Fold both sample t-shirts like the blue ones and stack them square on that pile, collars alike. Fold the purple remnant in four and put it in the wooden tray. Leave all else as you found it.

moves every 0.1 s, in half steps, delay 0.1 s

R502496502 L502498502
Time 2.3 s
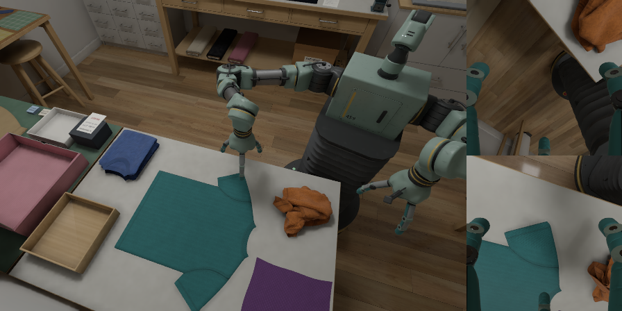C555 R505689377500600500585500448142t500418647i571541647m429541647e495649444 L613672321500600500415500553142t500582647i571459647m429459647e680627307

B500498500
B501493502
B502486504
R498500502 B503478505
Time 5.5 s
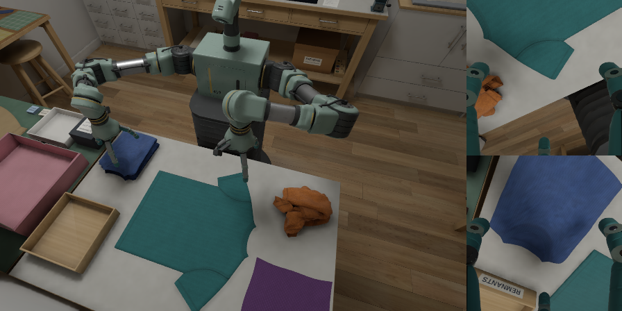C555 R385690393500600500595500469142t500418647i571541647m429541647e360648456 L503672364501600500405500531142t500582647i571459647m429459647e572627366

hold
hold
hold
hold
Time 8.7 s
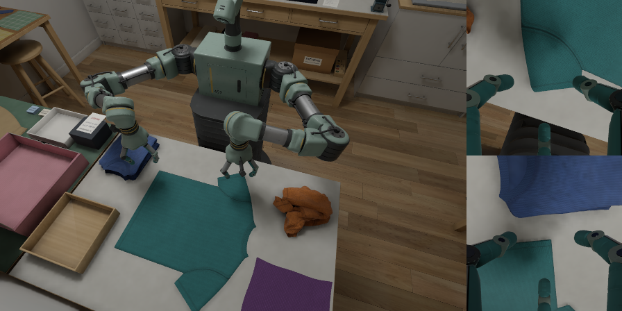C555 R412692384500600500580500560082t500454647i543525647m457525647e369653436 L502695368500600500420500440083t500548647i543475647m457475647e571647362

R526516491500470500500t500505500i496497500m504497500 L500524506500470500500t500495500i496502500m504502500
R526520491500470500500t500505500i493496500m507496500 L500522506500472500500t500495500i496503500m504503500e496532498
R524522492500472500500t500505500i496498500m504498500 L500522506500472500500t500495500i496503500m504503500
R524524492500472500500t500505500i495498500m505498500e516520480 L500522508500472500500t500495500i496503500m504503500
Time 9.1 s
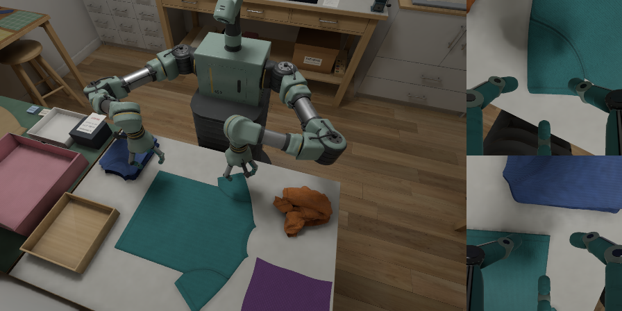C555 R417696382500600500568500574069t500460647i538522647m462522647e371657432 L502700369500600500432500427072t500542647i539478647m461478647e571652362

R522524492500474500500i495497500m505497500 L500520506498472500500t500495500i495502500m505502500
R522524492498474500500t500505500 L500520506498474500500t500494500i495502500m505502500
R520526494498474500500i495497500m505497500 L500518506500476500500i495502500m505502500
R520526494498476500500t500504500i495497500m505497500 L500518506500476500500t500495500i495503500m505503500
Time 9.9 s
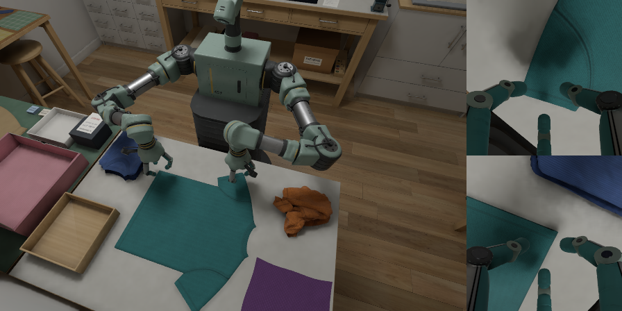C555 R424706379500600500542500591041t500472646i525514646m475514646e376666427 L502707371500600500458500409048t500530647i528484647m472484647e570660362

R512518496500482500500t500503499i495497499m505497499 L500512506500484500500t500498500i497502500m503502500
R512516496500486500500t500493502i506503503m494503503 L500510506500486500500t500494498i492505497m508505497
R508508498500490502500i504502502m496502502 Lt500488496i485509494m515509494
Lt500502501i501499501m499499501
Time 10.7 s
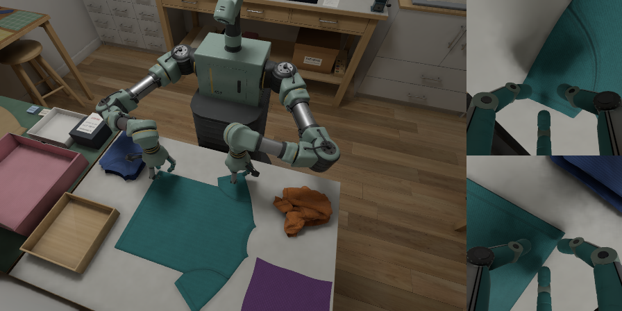C555 R426710377499600500532500595039t500472646i524514647m476514647e379670425 L502710371500600500468500405038t500528646i523486647m477486647e570663362

hold
R502496504
R502494504 L500496502
hold
R500496502
hold
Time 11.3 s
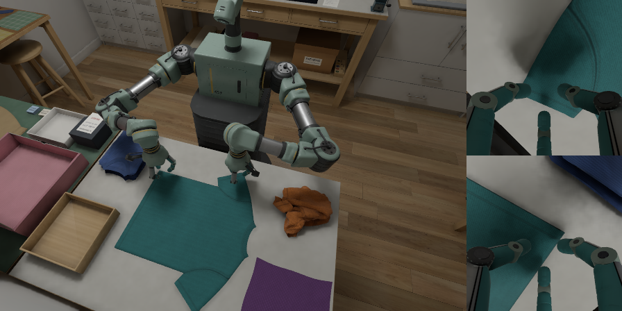C555 R426709378499600500532500595039t500472646i524514647m476514647e379670425 L502709371500600500468500405039t500528647i524486647m476486647e570663362

hold
R500504502 L502504502
R500510502 L502510502
R500516502 L502516504
R500518502 L500518502
R500520502 L500520502
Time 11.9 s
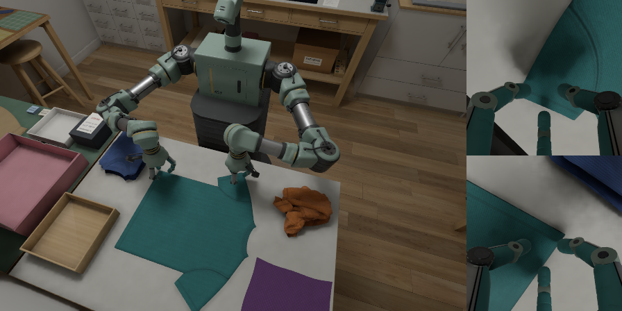C555 R426711378499600500532500595039t500472646i524514647m476514647e379672426 L502711371500600500468500405039t500528647i524486647m476486647e570664362

R500520502 L500520502
R502518502 L500518502
R502514502 L500516502
hold
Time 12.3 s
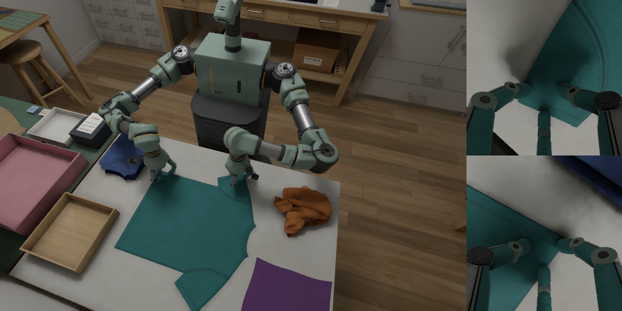C555 R426715378499600500532500595039t500472646i524514647m476514647e379675426 L502715371500600500468500405039t500528647i524486647m476486647e570667363

R500502502
L502500502
Rt500500501
Ri500501500m499501500 Lm499500500
Rt500502500i499500500m501500500
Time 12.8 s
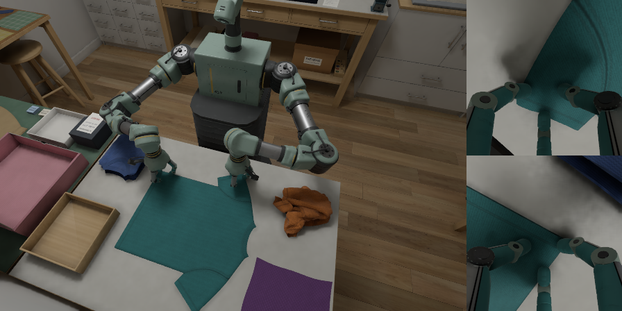C555 R426716378499600500532500595039t500473647i524514647m476514646e379676427 L502716371500600500468500405039t500528646i524486646m476486646e570668363

R500502502t500506498i492495497m508495497 Lt500494498i493504497m507504497
Rt500512496i485491494m515491494 Lt500488496i485509494m515509494
Rt500513495i483490492m517490492 Lt500484493i480512490m520512490
Rt500507497i491495496m509495496 L500500502t500488495i486508493m514508493
Rt500502500i497499500m503499500 Lt500494499i493504498m507504498
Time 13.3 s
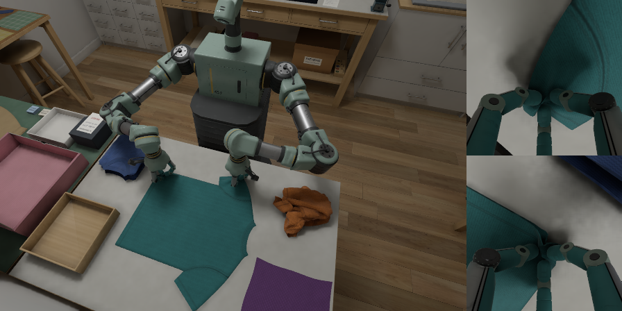C555 R426717377499600500532500595008t500485642i509505640m491505640e379676427 L502717371500600500468500405006t500514641i508495640m491495639e570668363

R502498504t500498502i503502503m497502503 Lt500500502i500499502m500499502
Rt500497503i504503504m496503504 Lt500502503i502498503m498498503
Lm498498503
Ri503502502m497502502 Lt500502502i503498503m497498503
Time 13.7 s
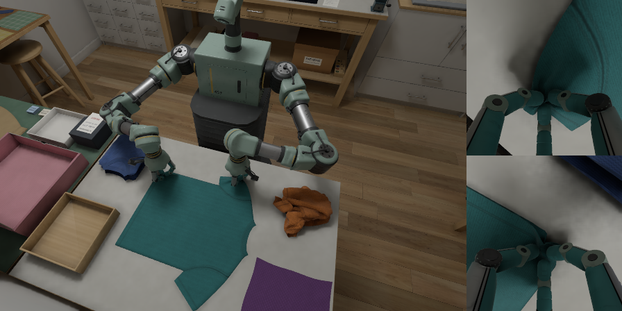C555 R426717378499600500532500595013t500484644i512507644m488507644e379676427 L502717371500600500468500405008t500514644i509495642m490494642e570668363

R500500500t500501500i499499500m501499500
Ri499499500m501499500 Lt500503501i504497502m496498502
Rt500504498i494496497m506496497 Lt500502501i502499501m498499501
Rt500509496i488493493m512493493 Lt500498500i497501499m503502499
Lt500494499i492504497m508505497
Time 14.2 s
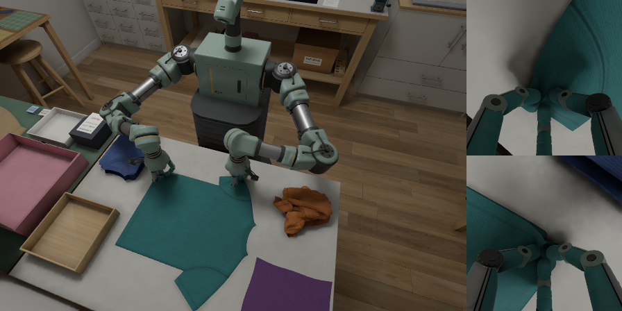C555 R426717378499600500532500595007t500486643i509505643m491505643e379676427 L502717371500600500468500405014t500516645i512493644m488493644e570668363

Rt500506498i492496496m508496496 Lt500493497i491505495m509505495
Rt500510495i486493491m514493491 Lt500489495i487508492m513508492
Ri485492491 Lt500492496i489506494m511506494
Rt500517490i477487482m523489483 Lt500487493i483509489m517509489
Rt500517490i476487482 Lt500485492i481511487m519510487
Rt500520488i474486479m525488480 Lt500479487i474514479m526514479
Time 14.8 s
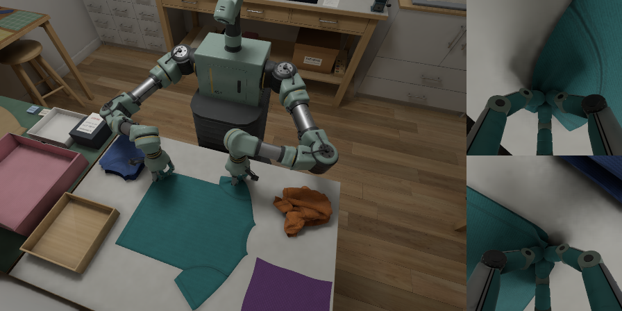C555 R426717378499600500532500595000t500491642i507504642m493501641e379677427 L502717371500600500468500405003t500511644i508496643m492497643e570668363

Rt500520487i473485477m526488479 Lt500478485i472515476m527515476
Rt500521486m526488478 Lt500477485m528515476
hold
Li472516476
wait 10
R502492508 L502492508i472516475
R504486512 L504486512
R506480518 L506480518
R506478522 L508478520
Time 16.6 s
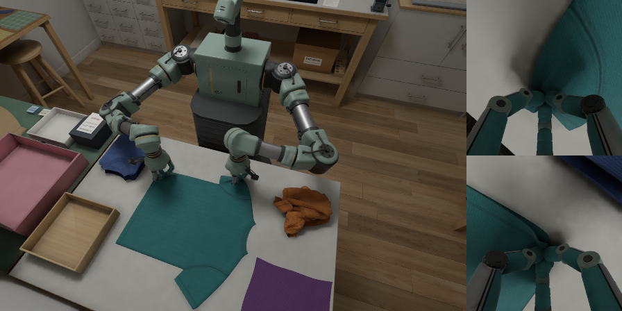C555 R426716378499600500532500595000t500491643i507504643m494501642e379676427 L502716372500600500468500405002t500510644i507496643m493497643e570668363

R509480526 L508478524
R509484528 L511480528502500500500
R511488530 L511480532504500498500
R511490532 L511482534506500498500
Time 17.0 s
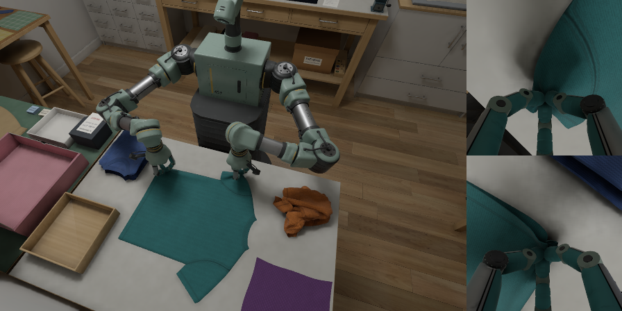C555 R427713382499600500532500595000t500491643i507504643m494501642e377672428 L503713376500600500468500405002t500510643i507496643m492497643e571666363

R513490534 L511482534506500498500
R513490536 L513482536508500498500
R515490538 L513482538508500498500e500508500
R515492540 L513484540508500498500
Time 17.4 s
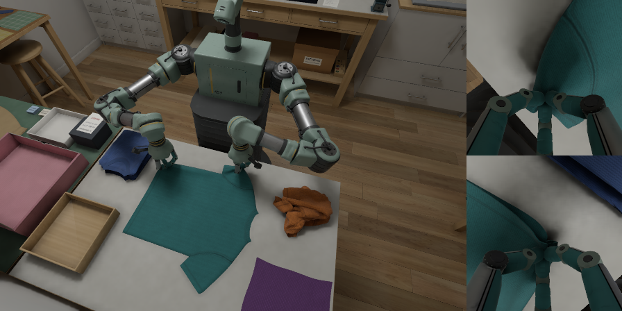C555 R429712387499600500532500595000t500491643i507504643m494501642e376670429 L505710381501600504468504405002t500510643i507496643m492497643e571665362

R515494542 L513488542506500498500
R513494542 L515488540506500498500
R513494540 L515490540506500498500
R513494538 L515490540506500498500
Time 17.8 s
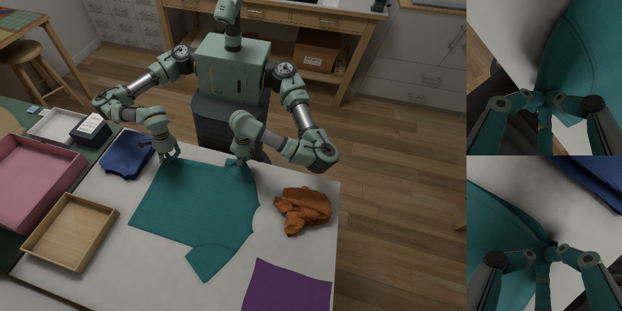C555 R431711395499600500532500595000t500491643i507504643m494501642e374668431 L507707389503600508468509405002t500510643i507496643m492497643e570667363

R515496538 L513494538506500498500
R513496536 L513494534506500498500
R511498532e498506504 L511496532
R509498528 L509496528504500498500
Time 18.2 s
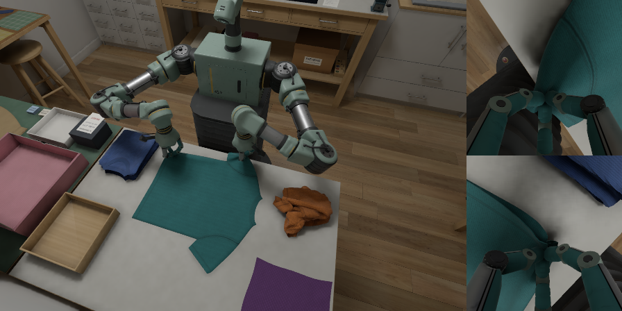C555 R434710401499600500532500595000t500491643i507504643m494501642e373667432 L510706395504599512469512406001t500510643i507496643m492497643e569668363

R506498518 L506498518
hold
L502498504
hold
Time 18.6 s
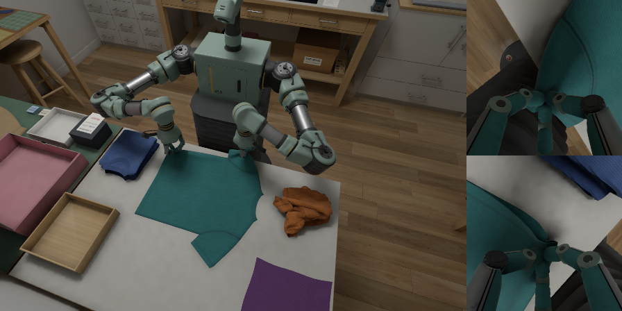C555 R435710405499600500532500595000t500491643i507504643m494501642e373667432 L511706398505599513469514406001t500510643i507496643m492497643e568669363

hold
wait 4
R504494508 L500488502
R504492512 L502480504
R506490516 L502470506
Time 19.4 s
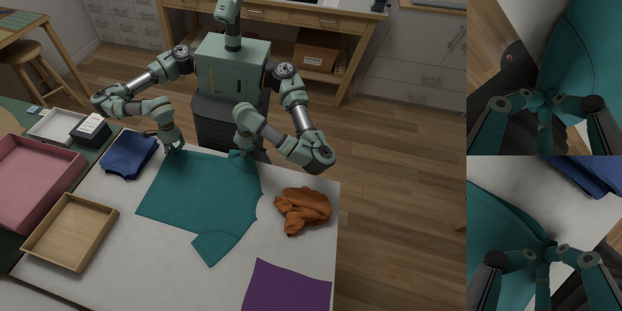C555 R435710405499600500532500595000t500491643i507504643m494501642e373667432 L511705399505599514469514406001t500510643i507496643m492497643e568669363

R504490516 L502468506
R504488514 L502466506502500500500
R504488514 L502466504
R506488514 L502464504
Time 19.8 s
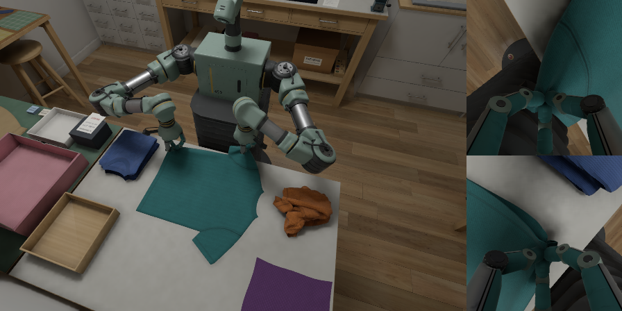C555 R435709407499600500532500595000t500491643i507504643m494501642e372665432 L511700399504599514469515406001t500510643i507496643m493497643e567666362

R506488514 L502464504502500498500
R504486512 L502466504
R504486510 L500468504
R502488508 L500470504502500500500
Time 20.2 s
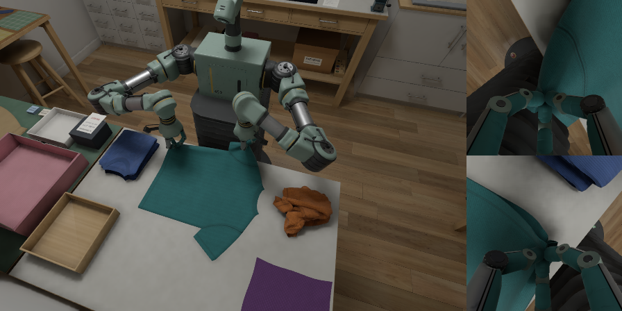C555 R436707409499600500532500595000t500491643i507504643m494501642e372663432 L511694400505599515469516406001t500510643i507496643m492497643e566662361

R502488506 L500472502
R502488504 L502478502502500500500
R502488502502500498500 L502482500
R500490496504500498500 L498486490
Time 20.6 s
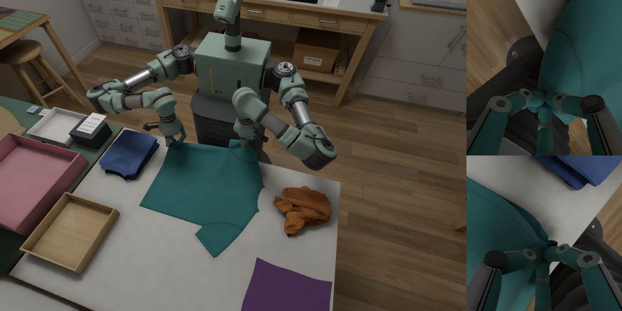C555 R436705410499600500532500595000t500491643i507504643m494501642e372661432 L511690400505599516469517406001t500510643i507496643m492497643e565659361

R498490492508500496500 L494488478
R496490486510500496500 L487490464
R494492482510500496500 L485492454e508486502
R494492478510500498500 L481492444
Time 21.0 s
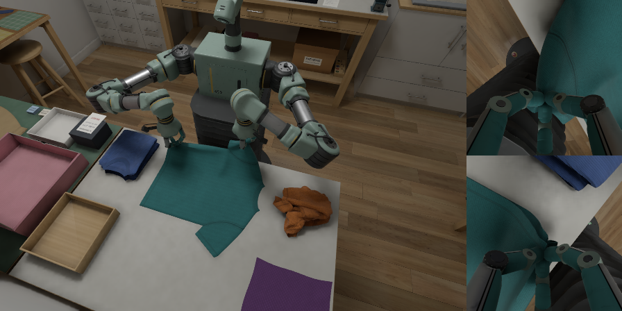C555 R436704408502600505532495595000t500491643i507504643m494501642e372660432 L510688395505598516469517407001t500510643i507496643m492497643e566656361

R492494476510500498500 L481494440500500500500
R492494476510500498500 L481494440
R492496478510500496500 L481496444502500500500
R494498478512500496500 L483502446504500498500
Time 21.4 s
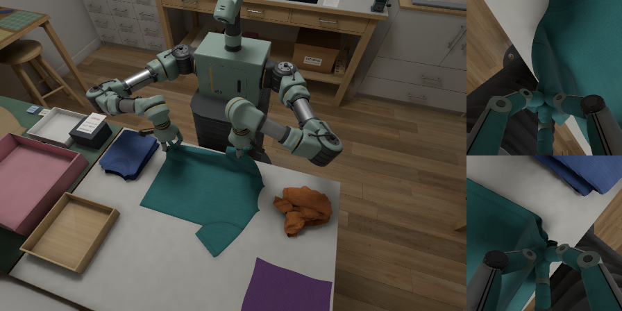C555 R434703404503599512532488594000t500491643i507504643m494501642e373660431 L506688384506598517469518407001t500510643i507496643m492497643e567653361

R494500480512500496500 L483508448506500498500
R494502480512500496500 L483514448508500498500
R494502480512500496500 L483518450510500498500
R494504480512500496500 L483524452510500496500
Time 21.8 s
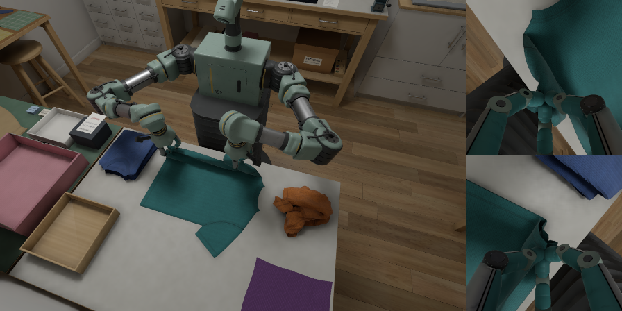C555 R433703400506598519531480593000t500491643i507504643m494501642e374660430 L503689375507597522469523408001t500510643i507496643m493497643e567651361

R494506482512500496500e510498488 L485526456508500496500
R494508484512500496500e510498488 L485526458508500498500
R496506486510500496500 L487526462508500498500
R498506486510500496500 L487526464508500498500
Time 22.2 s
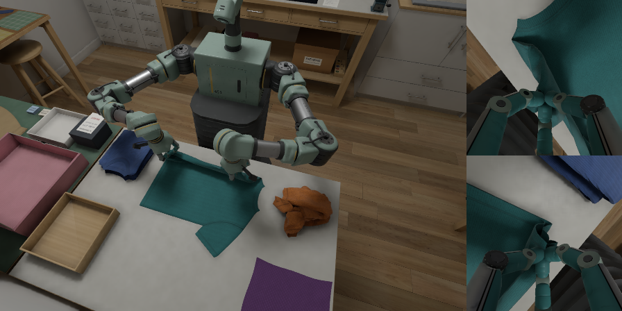C555 R432705397509596527530472591000t500491643i507504643m494501642e375660428 L500694367509596528470529409001t500510643i507496643m493497643e563651360

R498506488510500498500 L489526468508500498500
R496508490510500498500 L489526472508500498500
R496508492508500498500 L491528474508500498500
R498508492508500498500 L492526478508500498500
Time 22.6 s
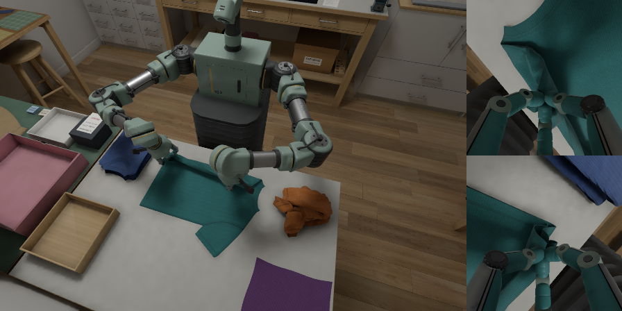C555 R431706395511594533530465589000t500491643i507504643m494501642e377660426 L498699361511594533470535411001t500510643i507496643m493497643e560652360

R498508492508500498500e508498490 L494526480506500498500
R498510494508500498500e508494490 L494524482506500498500
R498508494506500498500e508496490 L496524482506500498500
R500506494504500498500e508502492 L496522486506500498500
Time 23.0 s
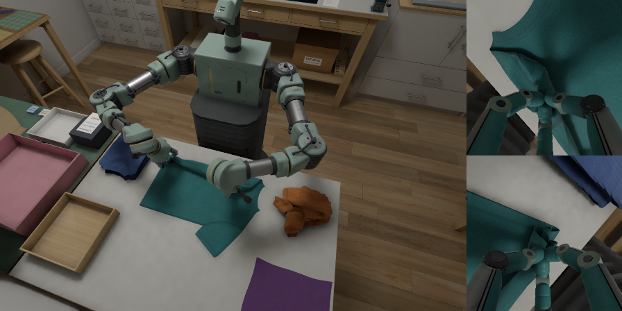C555 R431709393512592538529461587000t500491643i507504643m494501642e378660425 L497705357512592537471539413001t500510643i507496643m493497643e556654360

R500506496504500498500e508504492 L498520488504500498500
L498512494
R500502502
L500500502500500500500
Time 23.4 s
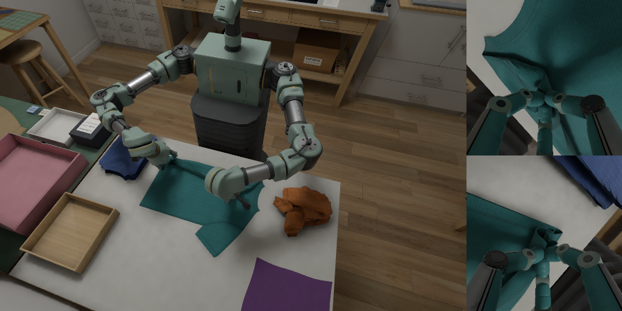C555 R431710392513591540529458586000t500491643i507504643m494501642e379660424 L496708355513591540471542414001t500510643i507496643m493497643e553655359

hold
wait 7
R500500498 L500500496
R498504494 L498506488
R496508488 L494510480
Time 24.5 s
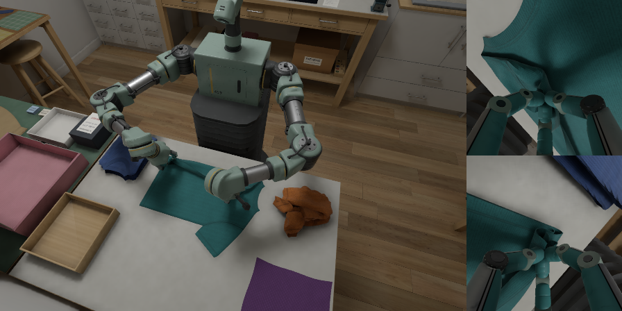C555 R430710392513591540529458586000t500491643i507504643m494501642e379660424 L496708354513591540471542414001t500510643i507496643m493497643e553655359

R494508486 L491512474
R494510484 L491514472
R494510486500500500500 L491514472
R494508488 L494512476
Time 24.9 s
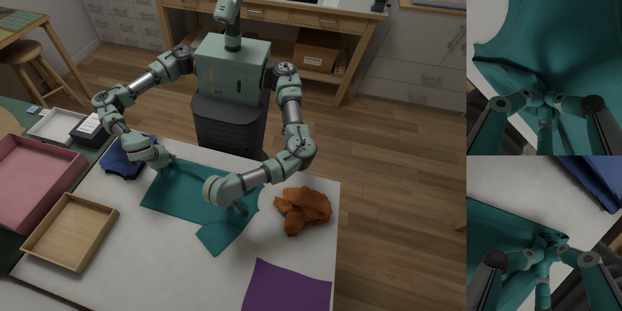C555 R429712389513591540529458586000t500491643i507504643m494501642e380662423 L494711349513591540471542414001t500510643i507496643m493497643e549655359

R494506490 L496510480
R496502492 L496504486
R498500494498500502500t500520487i473485477m525488479 L498500492496500500500t500479486i474515477m526514478
R500498494496500502500t500518488i475486479m524489481 L498498496496500502500t500481488i476514480m524513481
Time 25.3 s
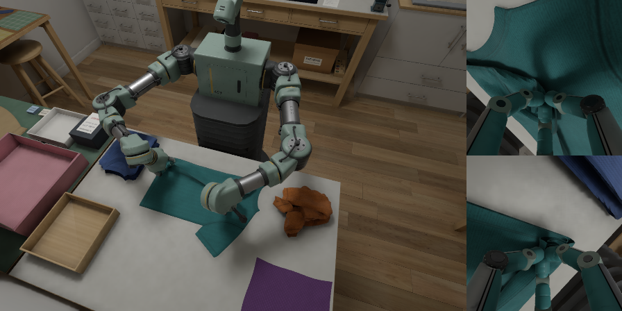C555 R428713387513591540529458586000t500491643i507504642m494501642e380663422 L493713345513591540471542414001t500510643i507496643m493497643e546656359

R500498496t500515491i478488484m521491485 L500498496496500502500t500483489i477513482m523512483
R500498496496500502500t500510495i484491490m514494491 L500498496496500502500t500488493i483510488m517508489
R498498496496500502500t500508496i487493492m512496493 L500498496t500499500i497502499m503500499
R498496494t500504498i492496495m507499496 L500496496496500502500t500507503i507496503m493495504
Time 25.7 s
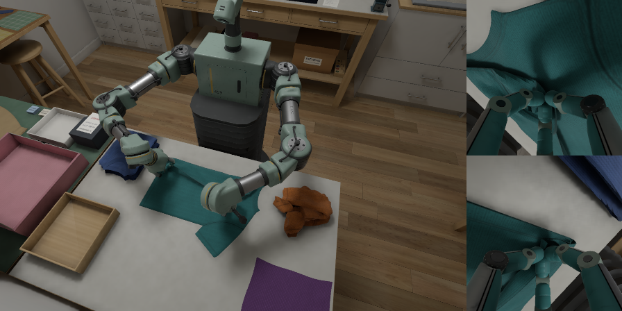C555 R428714386512592538529460587000t500491643i507504643m494501642e381663422 L493713344512592538471540413002t500510644i507496643m492497643e546656359

R498496496496500500500t500496501i502501500m497504501 L500498496496500502500t500510502i510494503m490493503
R500496496496500500500t500489503i510506503m489509504 L500498496496500502500t500512502i512493503m488492503
R500498496494500502500i510506504m489509505 L500498498496500500500t500505501i506496502m494496502
R500498496t500490502i511507503m488508504 L500496498496500500500t500504500i505497500m496497500
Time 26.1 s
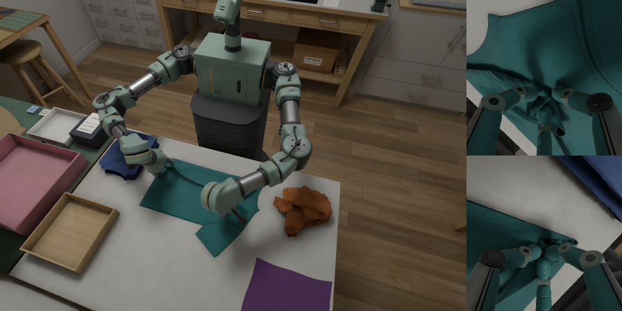C555 R427713385512593536529462588013t500484645i512507645m488506644e381663422 L492713343512593536470538412025t500521647i517490647m482490646e546656359

R498498496496500502500i506503502m494504502 L498496498496500500500t500503500i504498500m497498500
R498496496496500500500t500494500i506503500m494503500 L498498496496500502500t500504500m496498500
R498496496496500500500 L498498496496500502500
R500498498
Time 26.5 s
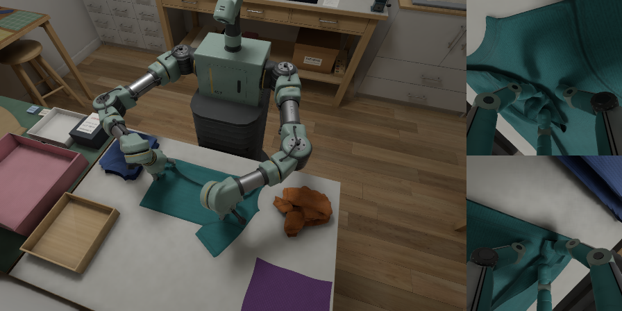C555 R427714384511594533530465589032t500475646i521512647m479512647e381663422 L492713342511594533470535411034t500525647i521488647m478488647e546655359

Ri501501500
R502498500
hold
hold
R498486494494500502500 L500486494494500502500t500501500i501499500
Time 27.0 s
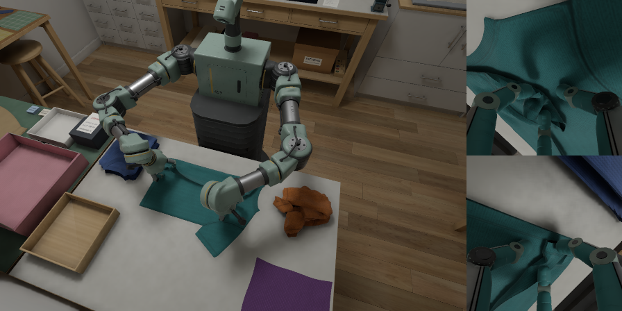C555 R427714383511594533530465589036t500474646i523513646m477513646e381663422 L492713342511594533470534411036t500526647i522487647m477487647e546655359

R496474484490500504500t500499500i501501500m499501500 L496472484488500504500m499499500
R491464474484500506500 L493460474482500506500i501499500
R489462468482500506500t500499500m499501500 L491456470480500506500t500501500i502499500m499499500
R487464462480500506500i501500500 L489460464478500506500t500501500
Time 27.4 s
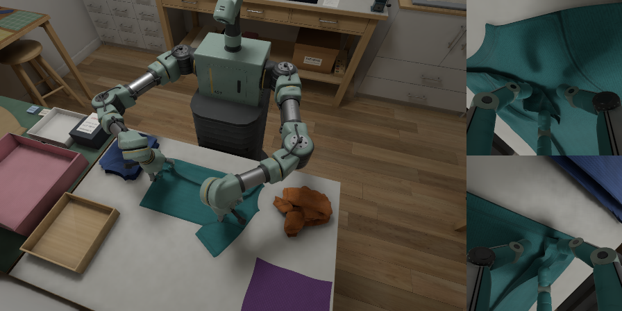C555 R426710380509596527530472591038t500473646i523514647m477514646e381661422 L491709338509596526469527409038t500527647i523487647m477486647e546653359

R485468458478500508500 L487466458478500508500
R485478454480500506500 L485478452480500506500e482498502
R483486450482500506500 L485490446484500506500e472504503
R483494446486500504500 L483498444486500504500
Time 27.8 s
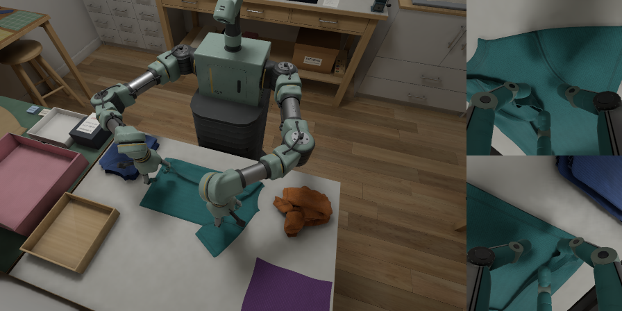C555 R423705372505599516531483594039t500473646i524514647m476514646e381659421 L489704331505599515468515406040t500528647i524486647m476486647e546649359

R483500444486500504500 L483502442488500504500
R483502444488500504500 L483504442488500504500
R485504444488500504500e530524475 L483506442490500504500
R485504448490500504500e532526475 L483508444490500502500
